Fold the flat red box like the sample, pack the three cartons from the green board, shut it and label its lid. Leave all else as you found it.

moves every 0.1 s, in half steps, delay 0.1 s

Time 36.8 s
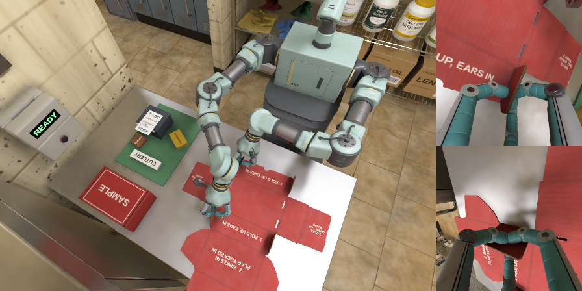C561 R479734305479588458579541545001t500491631i506501631m491505633e479675400 L506736357469591471423458452002t500512629i507495632m494502629e585677341

R525496493 L512476468
R527498492 L512476459497500505500i478517474
R531498491 L512476453
R533498491 L510480447497500505500
R535500490 L509482443495498504500m522505480
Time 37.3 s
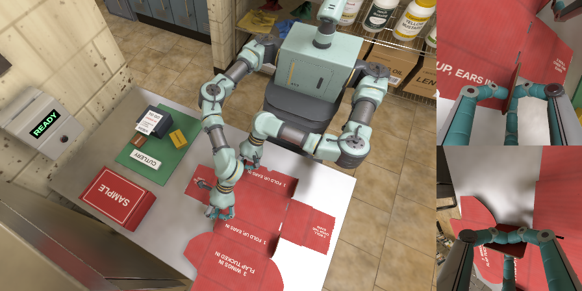C561 R483734303478588457579541545000t500491631i506500631m491505633e482675397 L508732350468590470423457453002t500512629i505493632m494503629e590675339

R535500490502500499500 L510488439495498504500i481520475
R535500490 L509494437495498504500m522506480
R537500490 L509500437495500505500m522505481
R535502492 L508506438
R535502492 L508512440495500505500i484522476
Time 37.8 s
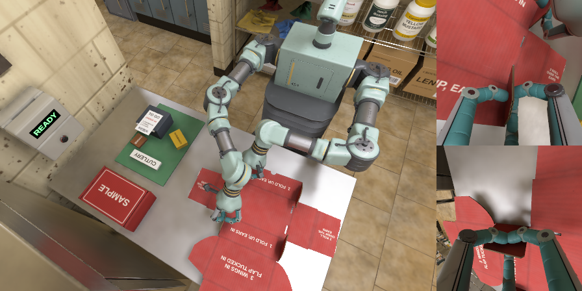C561 R489733299478588458579541545000t500491631i506500631m491505633e487675394 L509731339466588468424454454002t500512629i502491631m493503630e595675336

R533502493 L507518442495500505500m522504481
R528504496 L501524450495500505500
R522504498 L496530455495500505500i484523477m522502481
L495530466i485524477m523502480
Li482518480m522504480
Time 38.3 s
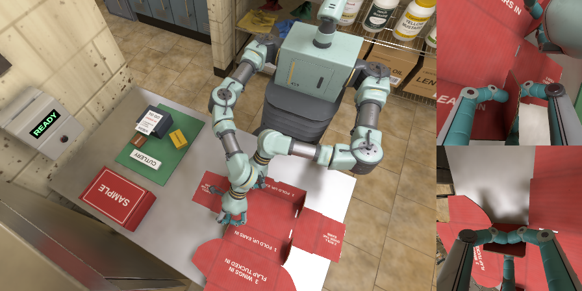C561 R493733297478588458579541545000t500491631i506500631m491504633e491675391 L509733330464587466425451455004t500513630i503491629m493505630e599678334

Lm522504479
R510504506 Lt500485489i482517482
hold
hold
Rm525487474
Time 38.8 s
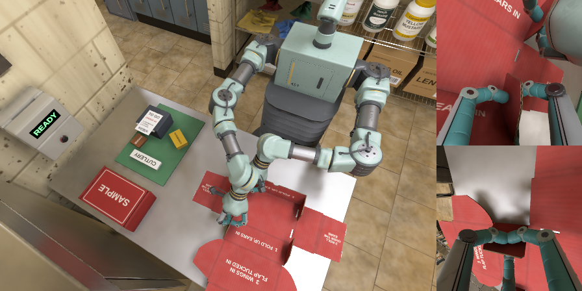C561 R494733297478588458579541545000t500491631i506500631m491505633e492675391 L509735328463586465426450455005t500513630i502491628m493506630e599680334

hold
R505504505 L498508501501498502500
R497504497500494500500 L491508498501494502500
R492504492500490500500 L482510497502490499500
R489502489500488500500 L478512494500490500500
R489500491 L477516492501492502500
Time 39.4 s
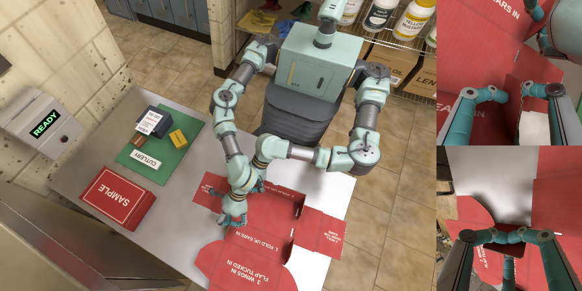C561 R493734296479588457578541547000t500491631i506500631m491505633e492676390 L508735328465587465427451453005t500513630i502491628m493505630e598680335

R492498494499494498500 L480522489499494502500i483518484m523503478
R498498499 L487526489
L492524492499498502500
hold
Li484518486
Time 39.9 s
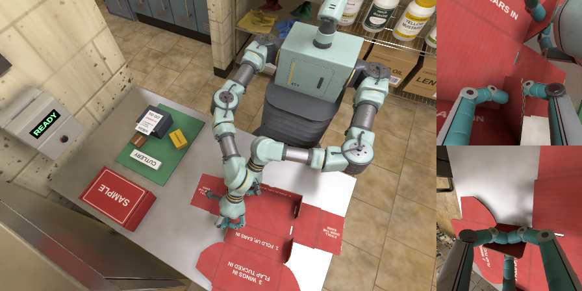C561 R492734294482588457577540550000t500492631i506500631m491505633e493677390 L505737326465586463428451451005t500513630i502491627m493506630e594681336

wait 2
R501498502 L498508501
R502498501500502500500 L502502499
R511498501500504500500 L512500499501502502500t500485488i485519487m523503477
R521498502500506500500 L524500497499504502500
R530496504500508500500 L534500497499506502500
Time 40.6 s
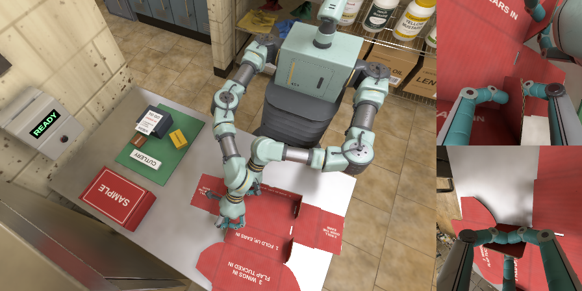C561 R492734294481588457577540549000t500492631i506500631m491505633e493677390 L505737325465586464428451451005t500513630i502491627m493506630e595681336

R534496503498508501500 L540502495499508502500
R528498503 L532502495
L522502496
Rm525486473
hold
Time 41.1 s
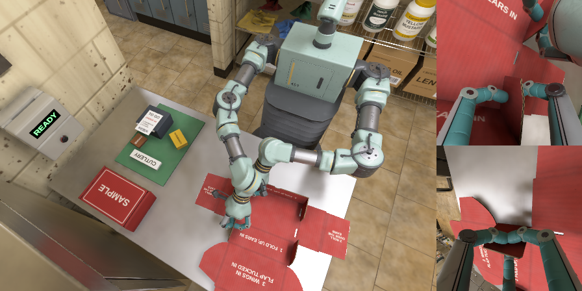C561 R497734294479588457579541546000t500492631i506500631m491505633e495676389 L510737325463586465426450455005t500513630i502491629m493505630e601681333

hold
Lt500488492i486513489m518505483
Lt500496497i495506497m507501495
Lt500501500i500500501m499500500
Lt500502500i502499500m499499500
Lt500503499i503498500m498498500
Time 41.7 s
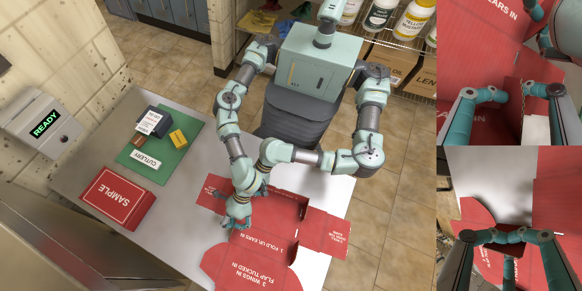C561 R497734294479588457579541546000t500492631i506500631m491505633e495676389 L511737325463586465426450455007t500515631i502490629m491506631e602681333

Lt500503499i504498500m497497499
Lt500511501i514496502m485487501
Lt500516505i521494503m477479500
Lt500513503i519495503m477478500
Lt500506502m482483499
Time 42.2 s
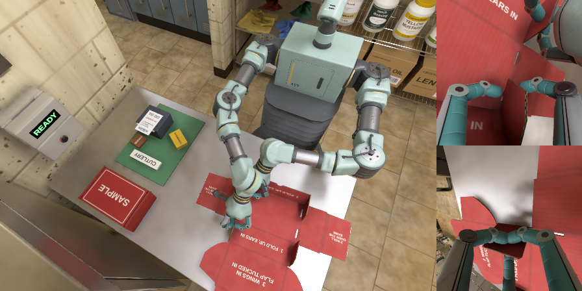C561 R497734294479588458579541546000t500492631i506500631m491505633e495676389 L511737324463586465427450455037t500529633i519486631m475490631e602682333

Li506499501m490488499
Lt500500499m496493499
L499498502m501497500
L498490507m504501501
L498478515501498502500m506503502
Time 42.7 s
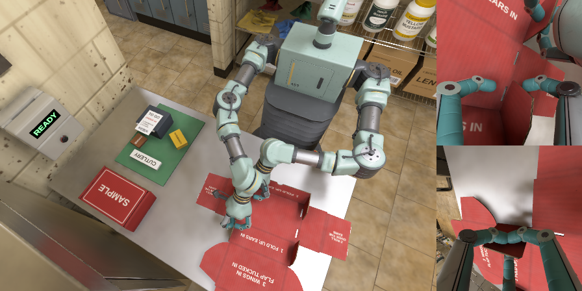C561 R497734294479588458579541546000t500492631i506500631m491505633e495676389 L511737325463586465427449455056t500532633i527484633m462475630e602682333

L497458528501494504500m507504502
L500442544502490506500m507505501
L510436566505482511500m506506501
L526440584507472519500
L543452594509462526500m502503500
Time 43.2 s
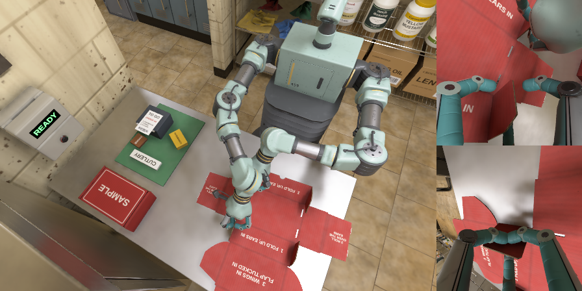C561 R497734294479588458579541546000t500492631i506500631m491505633e495676389 L511728332461585464432447449049t500532633i527484633m471482633e601677334

R501496504 L555466595513454532500
L562480582514448536500m500501500e521492494
L566496565515444537500e520482497
L567514539515444537500e522480498
L562532520514448536500e524490495
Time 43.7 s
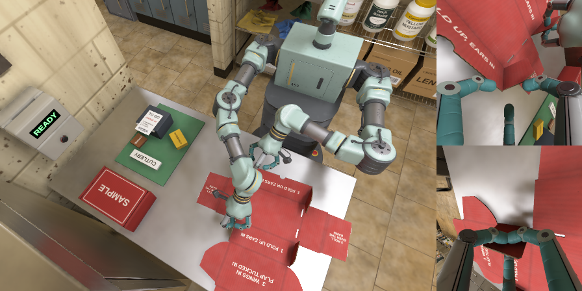C561 R497734294479588458579541546000t500492631i506500631m491505633e495676389 L523723348456578457467441427048t500532633i527484633m472484633e605673333

L546548493511460526500e523508494
L525558470507474519500e525516491
L503552451505486509500e521526492
L489542445
L485526454
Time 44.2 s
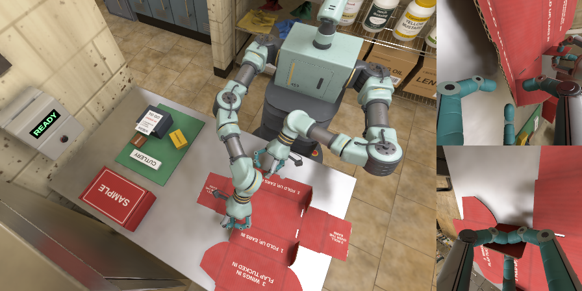C561 R497734294479588458579541546000t500492631i506500631m491505633e495676389 L529733344454574451494442418048t500532633i527484633m472484633e609673332

L488514466
L493506481
hold
hold
hold
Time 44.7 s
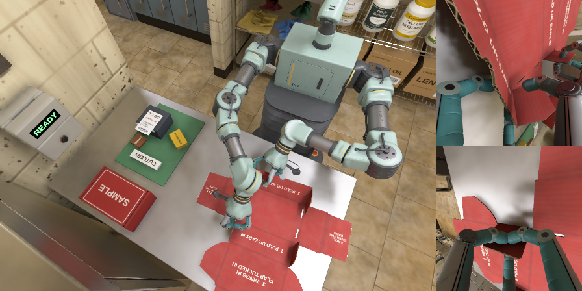C561 R497734294479588458579541546000t500492631i506500631m491505633e495676389 L527736338454574451494443418048t500532633i527484633m473483633e611677331

L501496502m500501500
hold
hold
Lm499502500
L499496502
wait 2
R506496513500492500500 L498490494
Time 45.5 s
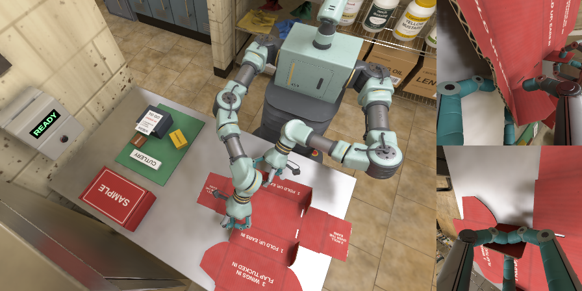C561 R497734294479588458579541546000t500492631i506500631m491505633e495676389 L527736338454574451494443418048t500532633i527484633m472484633e611677331

R510494520500484500500 L499486488
R512492530 L498482484m500501500
R515494537500490500500 L496484485
R515496539 L496486485
R518500541502498499500 L493488483
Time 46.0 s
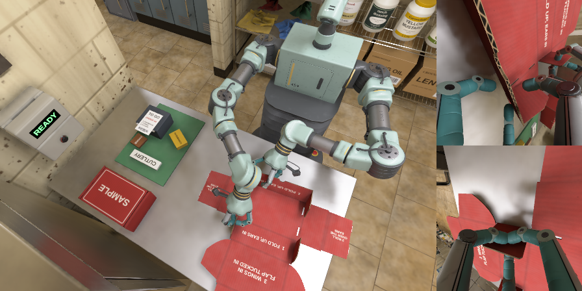C561 R498733297482588456576541551000t500492631i505500631m491505633e490675392 L526734336454574451494443418048t500532633i527484633m473483632e612676330

R518504541506500498500 L493488483m499503501
R518510541508500498500 L495490483m498504501
R518520541513500494500 L495492481
R517528539515500494500 L492494477i500502500
R516538535521500492500 L489494476i500503500
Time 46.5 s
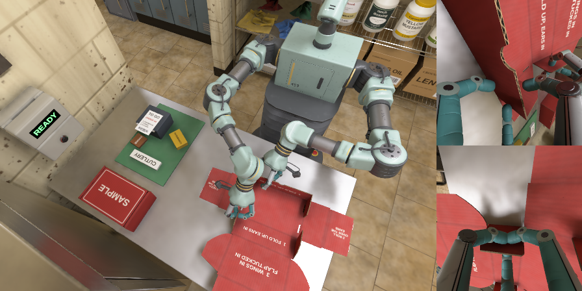C561 R501733304483589458576539552001t500491630i505500631m489501633e486673395 L526732334454575452493443418049t500532633i528482633m474480632e613675330

R513544532523500492500m528491475 L489498476m497507502
R512548528523500492500 L490500478
R508546523521500492500 L493506481i499502500m496507502
R507538517512500497500 L495514489i499500500m496508501
R506526513502500499500 L499522496i500499500
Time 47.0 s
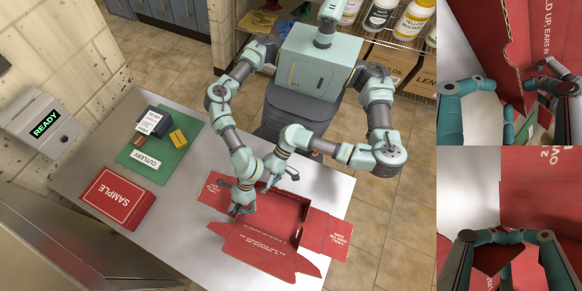C561 R503738310488594469577529557001t500491630i505500631m487499632e487674394 L524732331454575452494443418048t500532633i528485632m473483633e614676330

R503514512489500505500 L501522502
R503510512481500507500 L502522501
R503508512474500511500
R503508512472500510500
R505506511477500508500t500515488 Lm499502502
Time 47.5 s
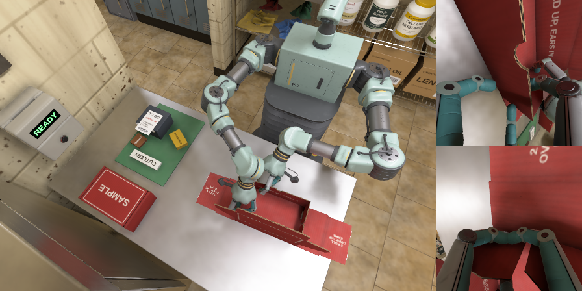C561 R503741310484591462576536554001t500491630i505500631m487499633e483676396 L524735331454574452494443418048t500532633i528484632m470488632e613679330

Lm499501502
hold
R504500507 Lm499500502
Lm499499502
Lm500499502
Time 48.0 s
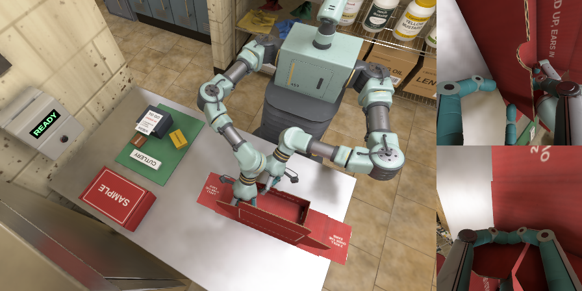C561 R503742311481586453575544550001t500491630i505500631m487499633e480676398 L524736331454574452494443418048t500532633i528484632m471487632e613679330

R502500506496500501500 L499502498t500503505i507496511m491493513
R501504504490502503500 Lt500508510i508496511m489493514
R501506504485504506500 Lt500508509m488494513
R503508503481506507500 Li502499502m491498506
R502508501483504507500e498510501 L503498497t500504503m495502503
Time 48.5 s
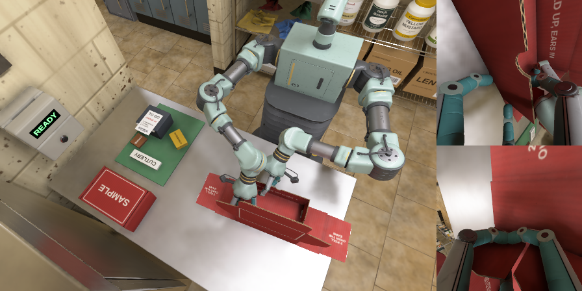C561 R503742311479584450574547548001t500491630i505501631m487499633e479677399 L524736330454574452494443418067t500539642i535480643m463476645e613679330

Re500504500 L512490499t500501500m499503500
L530478496m500504499
R501510504 L550460492m502506498
L575448485500502500500m505507497e581464494
L592442474502508499500m507507496e613462496
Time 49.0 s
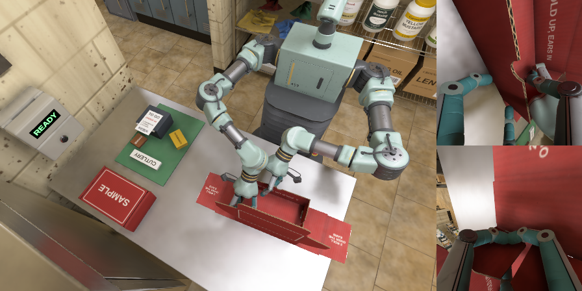C561 R503741311477581446574551544001t500492630i505501631m488500633e479676399 L527734330454574451494443418072t500541643i536480643m456475647e617677329

L607444460505518496500m505504497
L622448439509530493500m503500498
L632452424512542492500m501498499
L640454413514548492500
L640460407515550494500
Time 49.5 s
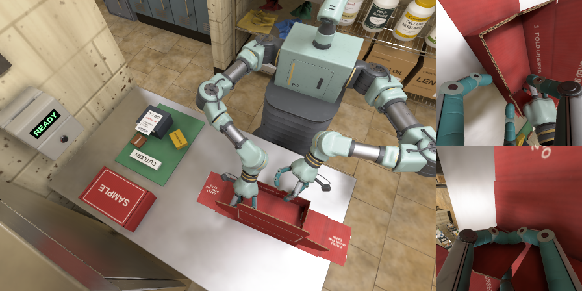C561 R503741311476581446574551544001t500492630i505501631m488500633e479676399 L549723320451578461480446418065t500541643i536480643m465481643e647672330

L637468402513550494500
L629484398513546494500
L624500395511544495500
L620516394510540493500
L616524395509538493500
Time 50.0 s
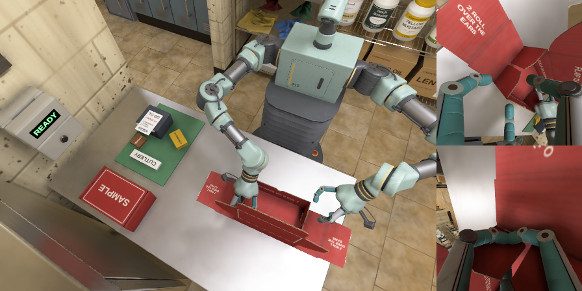C561 R504741311476581446574551544001t500492630i505501631m487500633e479676399 L576718299446583487452456424066t500541643i536480643m464480643e672674337

L599534408507532496500
L572546432505524496500
L543550459501516498500
L520542482
L507530496
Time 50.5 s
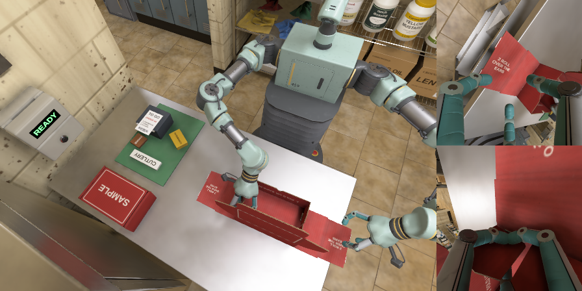C561 R504741311476581446574551544001t500492630i505501631m487500633e479676399 L595726282447585503436462434066t500541643i536480643m464480643e670678336

hold
hold
L499498502
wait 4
L497498503
hold
hold
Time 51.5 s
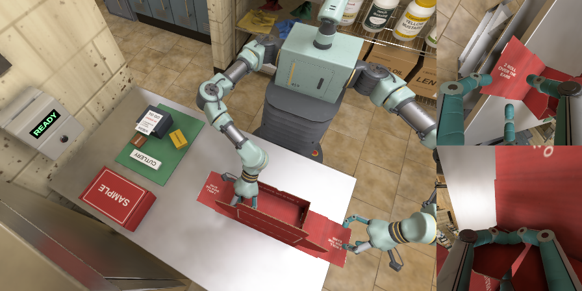C561 R504741311476581446574551544001t500492630i505501631m487500633e479676399 L596731281448585503434462435066t500541643i536480643m464480643e670680336

L499516502501504502500t500508504i507496504m493496504
L501534504501506502500t500509504m492495504
L502546506501508504500m494496503
L499544511t500502500e495518497
L496536516499506504500i501499500
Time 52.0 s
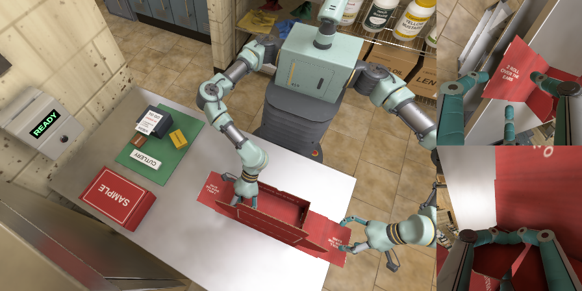C561 R504741311476581446574551544001t500492630i505501631m487500633e479676399 L596735281447585505433461437082t500550647i542476647m457475647e670683335

L491526519
L482514524
L472502526
L465488524499498498500
L464476520499494498500
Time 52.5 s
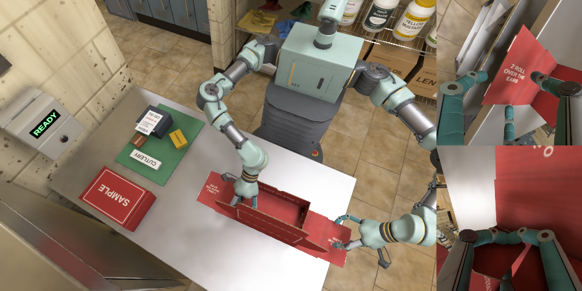C561 R504741311476581446574551544001t500492630i505501631m487500633e479676399 L594741285445583506432460438083t500550646i543475647m457475647e671685336

L468452513501488498500
L473428508503478497500
L475406501504462499500
L470396498503446503500i499501500
L466392499504436507500i498501500
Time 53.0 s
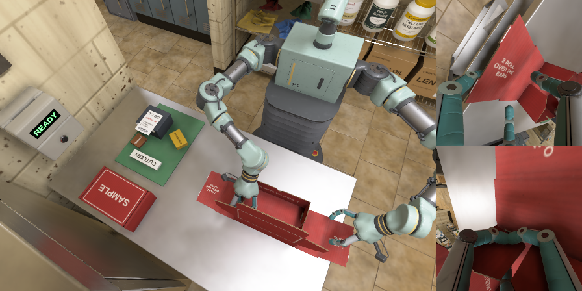C561 R504741311476581446574551544001t500492630i505501631m487500633e479676399 L588731287446584501439462431084t500550646i545474647m457475647e670680336

L459394501506432513500
L452400505509434518500i497501500
L444408509513436523500
L437418513517438524500
L431428515523440525500i496501500
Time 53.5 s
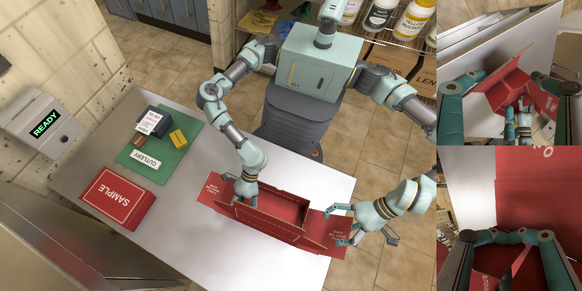C561 R504741311477581446574551544001t500492630i505501631m487500633e479676400 L580710286444580480479462410084t500550646i545475647m457475647e671672337

L426442518529442523500
L424456519534444524500e448478483
L423474521540446524500e445486482
L425490521544446525500i497501499e443494481
L430514517553440525500
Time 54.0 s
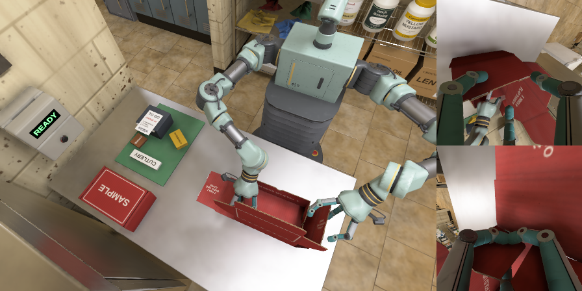C561 R504741311477581446574551544001t500492630i505501631m487500633e479676400 L565699289441576472522482404083t500550646i543475647m457475647e663667335

L439536513560436521500
L452560507564430513500i499499500
L463574502565428503500
L471586502556428486500i500497501
L474588503546430471500
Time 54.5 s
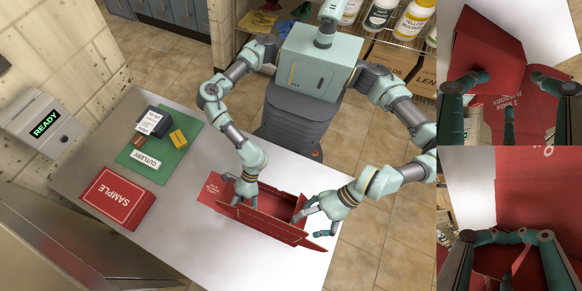C561 R504741311476581446574551544001t500492630i505501631m487500633e479676399 L554707291444580478562523425082t500550646i541477646m457475647e652669331

L476584505523446456500i501498501
L481572505501464450500i502499501
L487548506491482461500i503499501
L495522504
Li503500500
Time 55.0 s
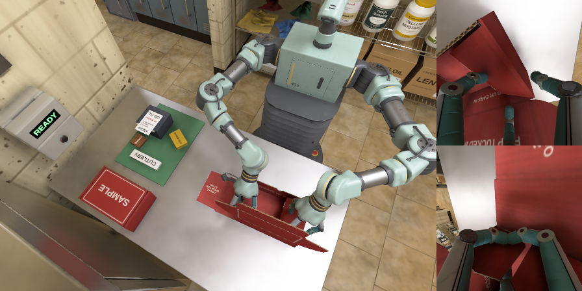C561 R503741311476581446574551544001t500492630i505501631m487500633e479676399 L550723292475594476589513456082t500550646i541474647m457475647e632666330

Li503500500
hold
Li503501500
Li503502500
L501502504499500498500t500495500i497504500m504503500
L502506506497500497500
